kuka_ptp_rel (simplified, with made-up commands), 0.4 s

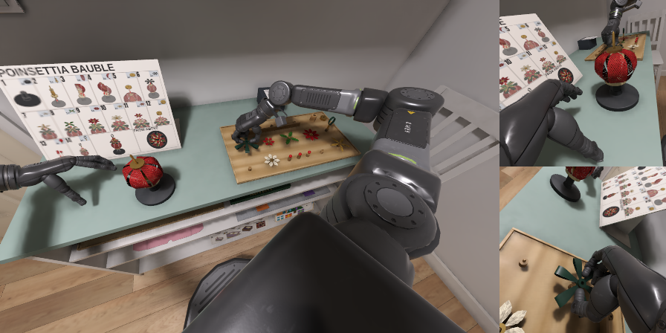R joints 91 85 -96 104 112 -50 -44, 428 -376 845, 0 0 -100, 61 79 0, 12, tips 18 26 108, 18 64 110, 6 44 68, -10 41 61, -21 40 55. L joints 67 21 -43 50 106 -86 -49, 563 84 861, -37 -39 -85, -31 91 -29, 96, tips 15 12 123, 21 -106 124, 4 -106 125, -13 -107 122, -28 -104 102. Torso joints 230. Base. Head -43 49. Camera 99 -54 1309, 40 -44 -80, -67 -74 7

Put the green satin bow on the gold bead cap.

R: PTP_REL {A1 8.18, A2 -4.06, A3 -4.29, A4 2.73, A5 -0.54, A6 -2.19, A7 4.38}
R: GRIP(0.0)
L: PTP_REL {A1 0.00, A2 -0.01, A3 0.00, A4 -0.06, A5 0.00, A6 -0.01, A7 -0.05}
